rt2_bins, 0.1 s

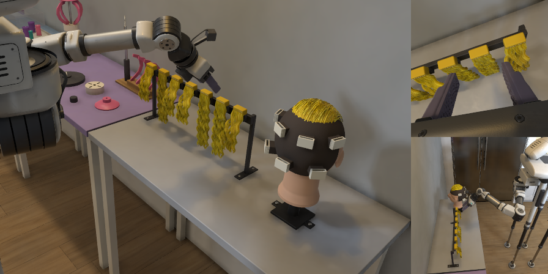R 776 161 302, 68 7 -73, 0 -100 -9, 59. Base. Camera 92 -644 739, 56 66 -50, 78 -62 6

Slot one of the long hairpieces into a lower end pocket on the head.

0 131 131 124 123 127 134 119 128 128 128
